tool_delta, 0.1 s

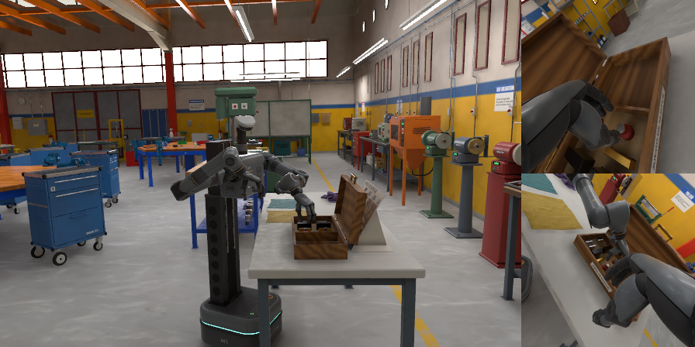R -50 383 1815, 1 100 0, 93 -1 38, 60, tips 17 9 124, 27 85 125, 6 85 125, -13 40 67. L 208 524 1882, 5 100 -6, -66 7 74, 37, tips 17 -20 124, 26 -74 125, 6 -73 125, -13 -40 66. Base. Camera 1429, 0 15 99, 100 3 0

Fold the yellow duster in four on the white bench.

R500500500500500500499t500500500i500500500r500500500 L500499496500500500499t500500500i500500500m500501500r500500500 B500500500
